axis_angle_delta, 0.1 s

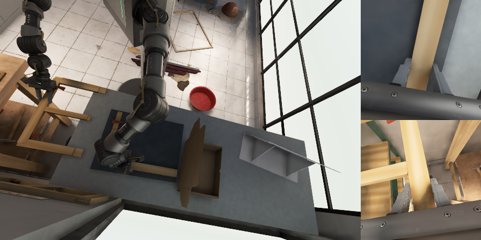R 641 100 869, 41 45 -79, 74 -68 0, 40. L 422 661 876, -19 17 -97, 68 73 0, 40. Base. Camera 441 793 1803, -39 -21 -90, -80 56 21

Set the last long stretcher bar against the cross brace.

right position: -0.1 0.0 0.1; rotation: 0.83 -0.55 0.02 0.3; gripper: 0.0
left position: -0.1 -0.1 1.9; rotation: 0.43 -0.82 0.37 0.1; gripper: 0.0
base: 0.0 0.0 0.0
